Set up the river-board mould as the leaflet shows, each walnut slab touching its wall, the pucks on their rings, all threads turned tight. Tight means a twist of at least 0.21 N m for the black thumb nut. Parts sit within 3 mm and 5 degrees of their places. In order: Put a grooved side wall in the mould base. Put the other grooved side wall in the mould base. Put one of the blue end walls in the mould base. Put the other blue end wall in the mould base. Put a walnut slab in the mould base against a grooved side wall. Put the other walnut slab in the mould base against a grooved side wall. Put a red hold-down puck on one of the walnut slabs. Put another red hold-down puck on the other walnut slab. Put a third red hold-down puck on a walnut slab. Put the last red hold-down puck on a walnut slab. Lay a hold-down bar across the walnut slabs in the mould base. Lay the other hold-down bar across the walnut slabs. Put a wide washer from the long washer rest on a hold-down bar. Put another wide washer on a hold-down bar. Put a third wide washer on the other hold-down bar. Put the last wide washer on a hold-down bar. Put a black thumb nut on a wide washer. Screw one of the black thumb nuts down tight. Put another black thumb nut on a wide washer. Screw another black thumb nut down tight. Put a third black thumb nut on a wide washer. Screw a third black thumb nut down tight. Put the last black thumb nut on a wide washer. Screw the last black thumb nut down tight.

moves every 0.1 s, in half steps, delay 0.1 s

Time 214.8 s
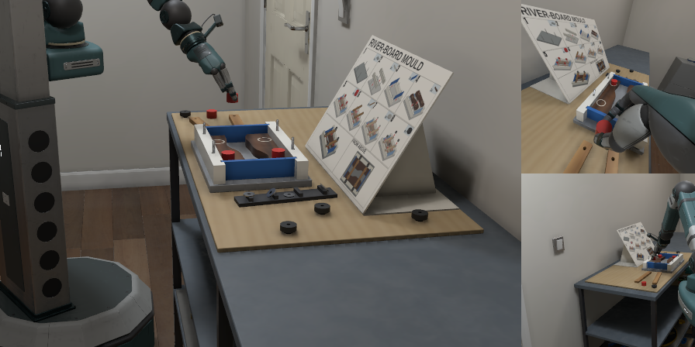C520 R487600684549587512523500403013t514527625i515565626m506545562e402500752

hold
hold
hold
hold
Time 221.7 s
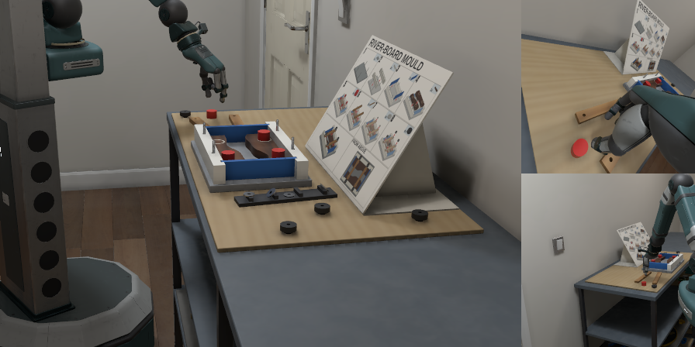C520 R474611728509598516570505429024t515520625i515574626m506544574e398491767

R496502513
hold
hold
R504520507
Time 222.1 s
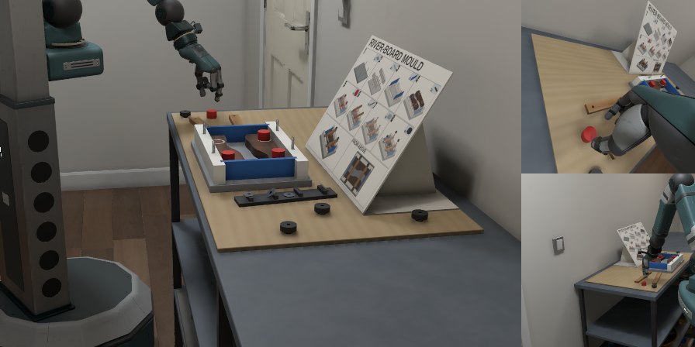C520 R471612732506599516573506432024t515520625i515574626m506544574e397490769

R506540511501498501500
R506546511
R503538506
R500530503
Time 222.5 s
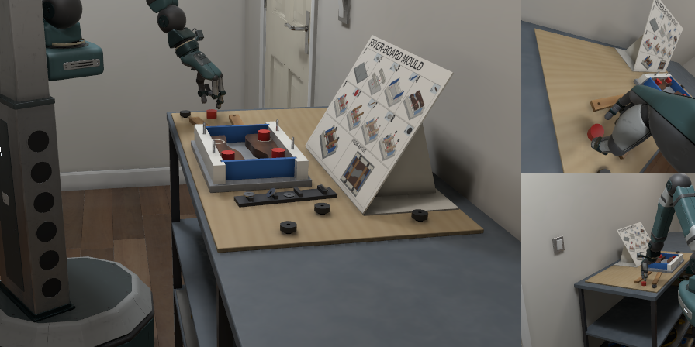C520 R472618734505598517573508433024t515520625i515574626m506544574e401492767

R500526503
R501516501
R500506500
hold
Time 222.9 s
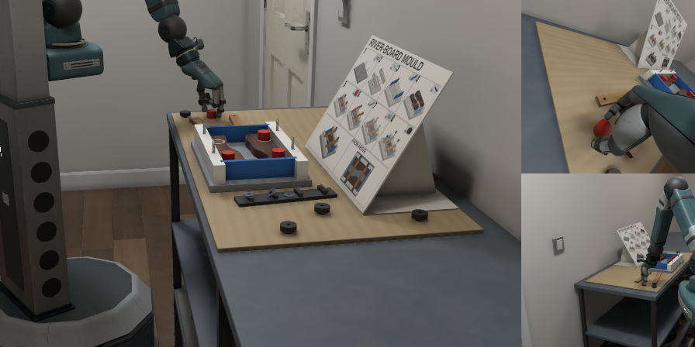C520 R472623735505598517574508433024t515520625i515574626m506544574e405495765

Rt500507500i500493500
hold
Rt500507500i500493500
Rt500506500i500493500
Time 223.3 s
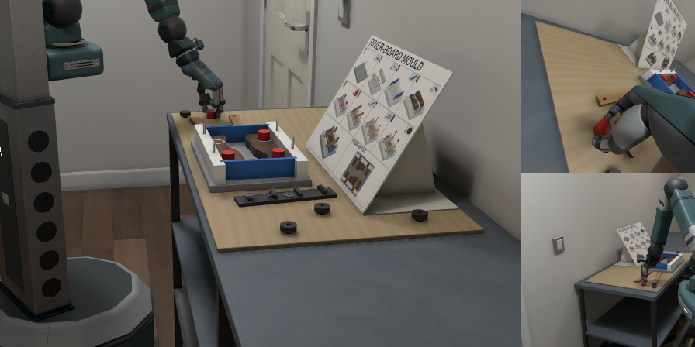C520 R472623735505598517573507433018t515524625i515570626m506544574e405495765

Rt500505500i500493500
Rt500503499i500495499
R500500500t500507498i501492497m500500498
Rt501509497i502491497m500500497
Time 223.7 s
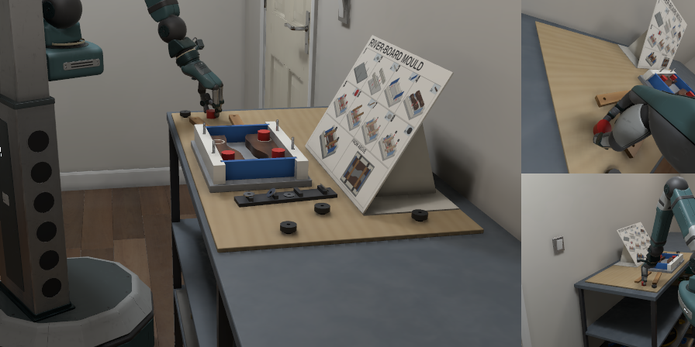C520 R472623735506598517573507433013t515527625i515566627m506544574e405495765

Rt501511497i502490497
Rm500500497
Rt501510498m500500497
hold
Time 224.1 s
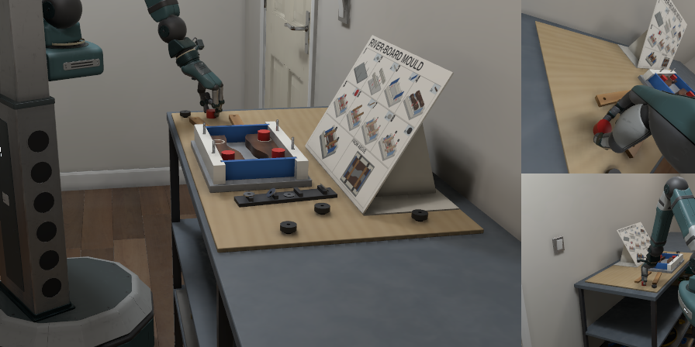C520 R472623735505598517573507433012t515527624i516565626m507544572e405495765

Rm500500497
R500496500
R500482500m500500497
R503468494
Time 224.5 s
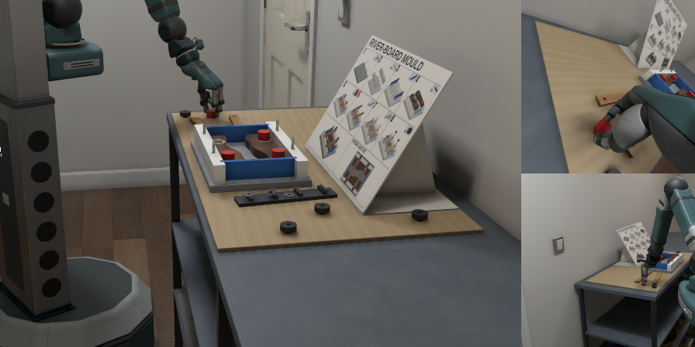C520 R472623735505598517573507433012t515527624i516565626m507544568e405495765

R509462475500504500500m500500497
R519462451500508500500
R528464425500510500500
R532464410500512500500m500501498
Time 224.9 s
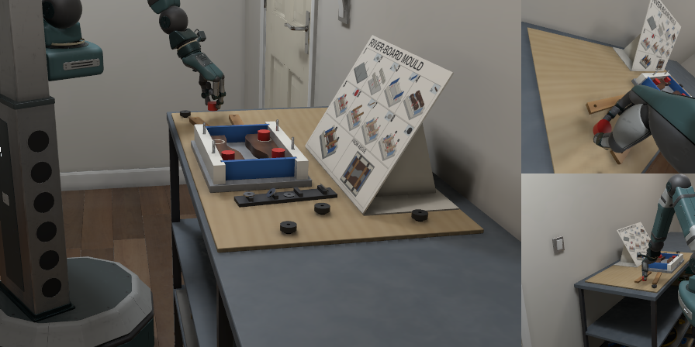C520 R473617731506598517572507431012t515527624i516565626m507544565e401493766

R530466401500514500500
R525466397499514499500
R520470397499512499500
R516474396499512499500
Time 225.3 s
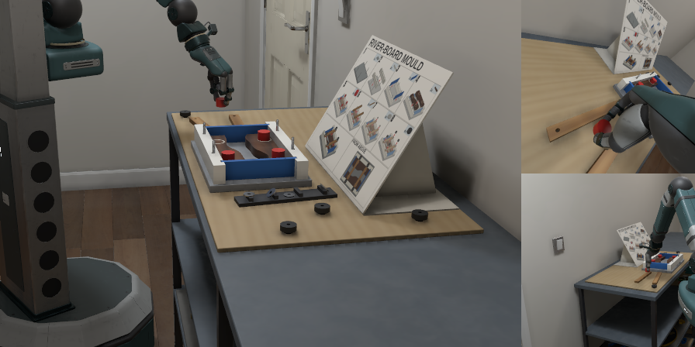C520 R480609710507598516565508424013t515527624i516565626m507545563e402496760

R511480391500514500500
R507484390500514500500
R504490390499514499500
R500494391499512499500
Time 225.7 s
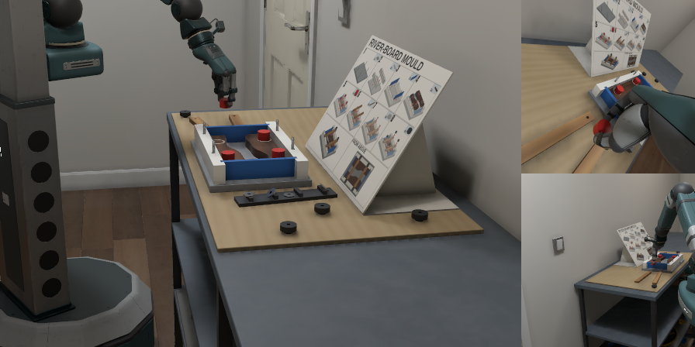C520 R483604688508598515557508418013t515527624i516565626m507545563e405502751

R496498390499512499500
R492500391499514499500
R489500394499514499500
R487502401499512499500
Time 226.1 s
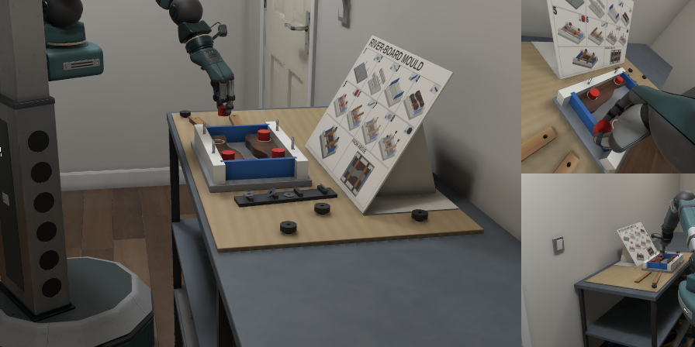C520 R483604666510598514549507413013t515527624i516565626m507545563e407512740

R488512428
R492520457500504500500
R495516483
hold
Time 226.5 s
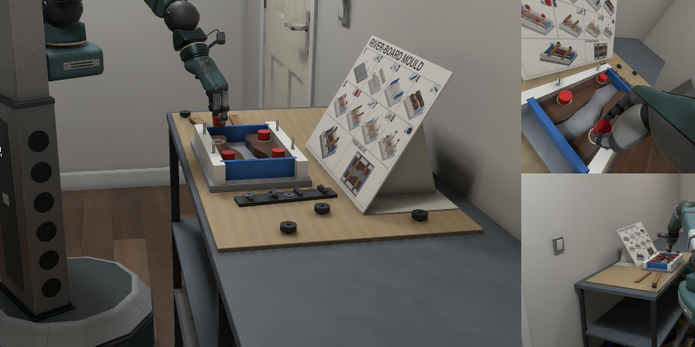C520 R481606651511598514544507410013t515527624i516565626m507545563e408522732

R499500499499500499500
hold
hold
R499504501
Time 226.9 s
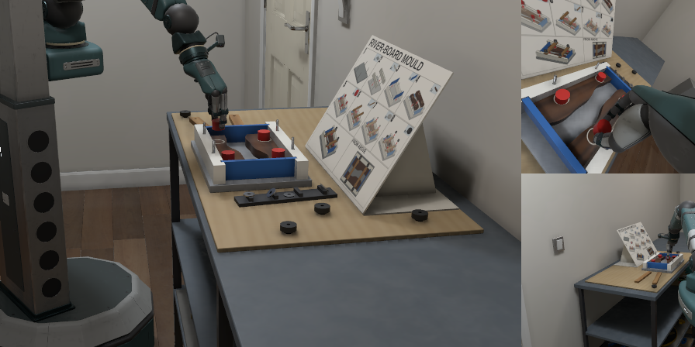C520 R481607650511599513543507410013t515527624i516565626m507545563e408522732

R497512500499500499500
R497522500
R499526501
R500526500t502510498
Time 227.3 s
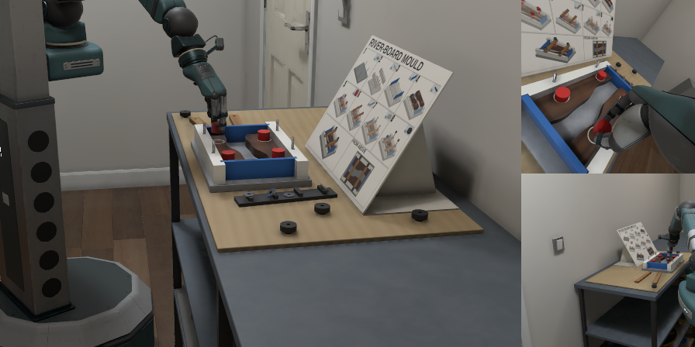C520 R481609650512599512543506410013t515527624i516565626m507545563e408523732

R500524500
R500514500
hold
hold
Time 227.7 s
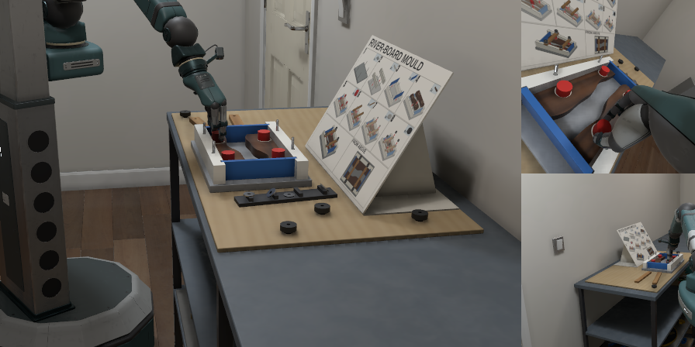C520 R481614650512599512543506410013t516527625i516565626m507545563e408525731

R500502500
R500504500501500501500t501507498i501493498
Rt500503500i500498500
Rt500499500i500501500
Rt500497500i500503500
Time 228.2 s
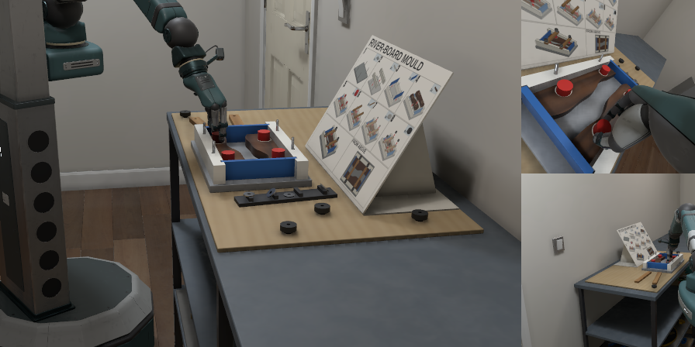C520 R481614650511599513543507410013t516527625i515566626m507545563e409525731

Rt500495500i500505500
Ri500504500
Rt500498500m500499503
Rm500499506
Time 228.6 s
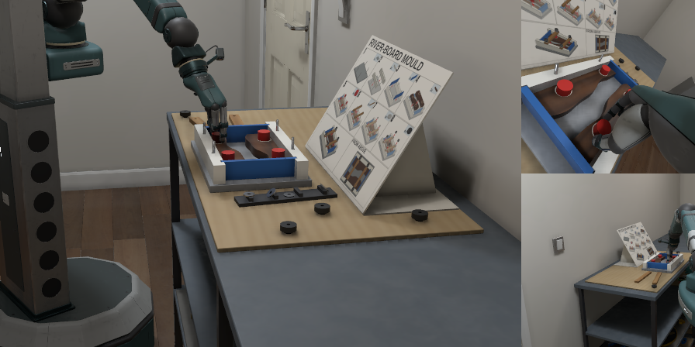C520 R481614650511599513543507410019t516523625i515570626m507545563e409525731

Rm500500507
Rm500500506
Rm500500506
hold
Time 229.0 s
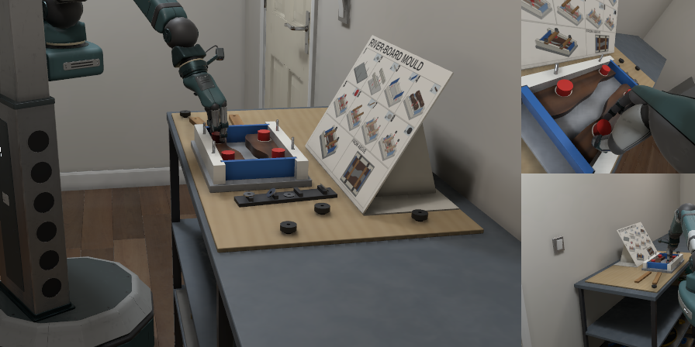C520 R481614650511599513543507410020t516522625i515571626m507544570e409525731

R500498500
R499484501
R499468501
R500454500
